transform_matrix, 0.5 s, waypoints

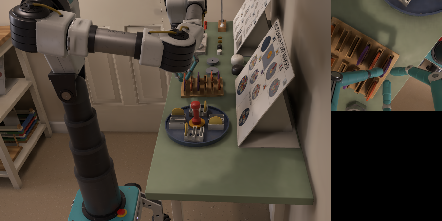R 383 174 933, 0 0 -100, -100 -2 0, 16, tips 0 -14 200, 12 7 199, -13 8 199. Base. Camera 498 -1119 1680, -12 81 -57, 99 9 -9
matrix: 0.021 -1.000 0.005 0.383 -1.000 -0.021 0.002 0.174 -0.002 -0.005 -1.000 0.933; gripper: 0.016; thumb: 0.000 -0.014 0.200; index: 0.012 0.007 0.199; middle: -0.013 0.008 0.199
base: 0.000 0.000 0.000

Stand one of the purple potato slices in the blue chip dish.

matrix: 0.020 -1.000 0.005 0.383 -1.000 -0.020 0.002 0.174 -0.002 -0.005 -1.000 0.913; gripper: 0.015; thumb: 0.000 -0.013 0.200
